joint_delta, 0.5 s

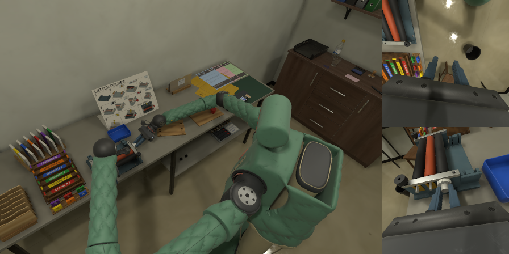R joints 63 38 -78 104 -101 31 -13, 795 51 858, 29 81 -51, 94 -34 0, 16. L joints 102 74 -87 122 -80 100 -73, 611 406 1104, -1 0 -100, -85 53 1, 36. Torso joints 634. Base. Camera 107 756 2052, 29 -63 -72, -86 -50 9

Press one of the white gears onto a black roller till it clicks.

R502481500486489503511484 L499501499498500499498500 B500500499
